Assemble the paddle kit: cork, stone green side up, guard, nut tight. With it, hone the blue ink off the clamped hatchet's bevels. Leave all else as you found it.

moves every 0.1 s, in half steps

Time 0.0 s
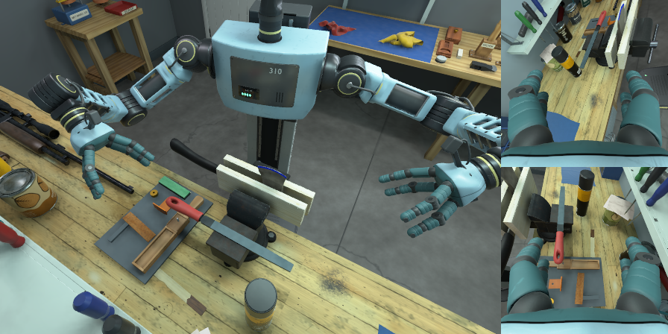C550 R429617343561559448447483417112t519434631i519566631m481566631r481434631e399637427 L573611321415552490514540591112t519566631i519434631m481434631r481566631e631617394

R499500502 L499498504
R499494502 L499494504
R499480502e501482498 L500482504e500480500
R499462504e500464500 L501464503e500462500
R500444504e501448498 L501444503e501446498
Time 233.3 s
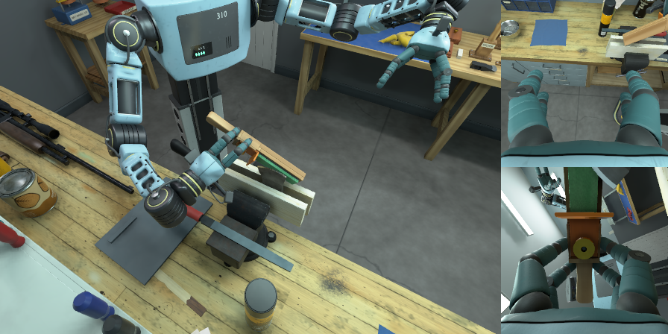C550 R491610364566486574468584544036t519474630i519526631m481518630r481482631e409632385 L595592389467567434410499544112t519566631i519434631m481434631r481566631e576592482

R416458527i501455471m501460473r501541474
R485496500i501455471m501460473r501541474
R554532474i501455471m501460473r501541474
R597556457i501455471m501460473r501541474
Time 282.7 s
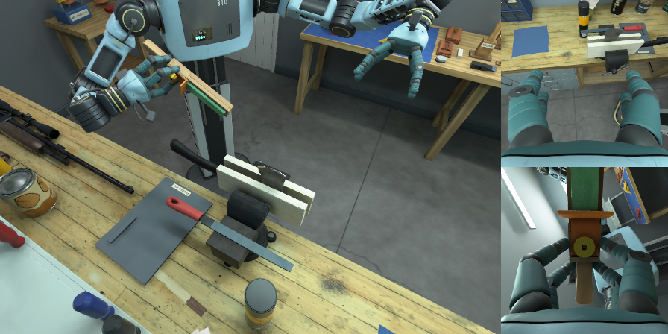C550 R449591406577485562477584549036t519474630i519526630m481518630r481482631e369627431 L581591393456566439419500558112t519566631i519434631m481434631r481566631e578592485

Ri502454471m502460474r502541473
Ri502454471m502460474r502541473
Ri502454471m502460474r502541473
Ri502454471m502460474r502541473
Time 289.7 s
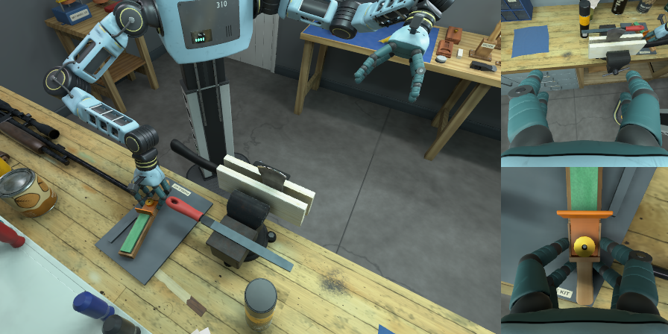C550 R422681365495595471402501521038t518473630i519528631m481520631r481481631e363614424 L581591391457567440419499558112t519566631i519434631m481434631r481566631e578592485

Rt500495500i500504500m500504500r500495500
Rt500483500i500516500m500522500r500476500
Rt500486501i500516500m500526500r500472500
Rt500492500i500509500m500527498r500471498
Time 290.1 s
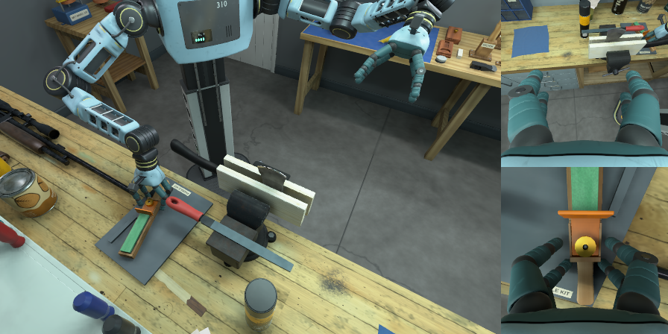C550 R422681365494595470402501521064t518460631i519540631m481534631r481468631e363614424 L581591391457567440419499558112t519566631i519434631m481434631r481566631e578592485

Ri500502500m500516498r500477498
R499500502t500501500i500498500m500501500r500485498
R499496502m500494501r500502501
R499480504i500499500r500510501
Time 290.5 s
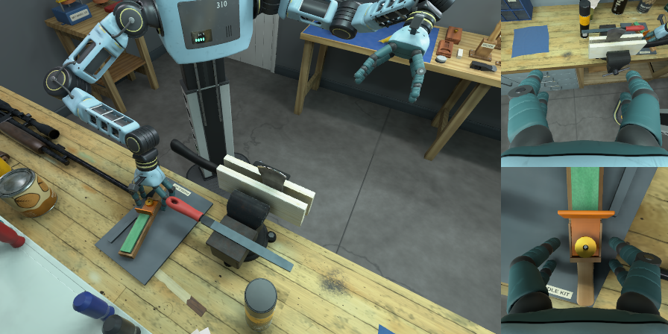C550 R422681365494595470402501521066t518459631i519541631m481546630r481447629e363615424 L581591390457567440419499558112t519566631i519434631m481434631r481566631e578592485

R499460504r500511502
R499434502
R501414503497500501500r500504501
R505398509491500501500m500499500
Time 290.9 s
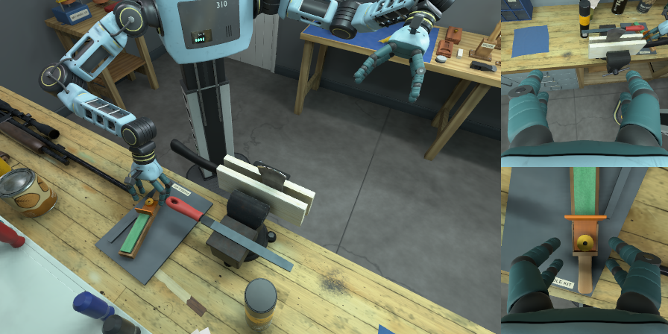C550 R422672365494595470402501521066t518459631i519541631m481542631r481458631e361611423 L581591391457567440419499558112t519566631i519434631m481434631r481566631e578592485

R508392518483500504500
R511396526478500506500
R514410529474502507500
R511430526476502506500
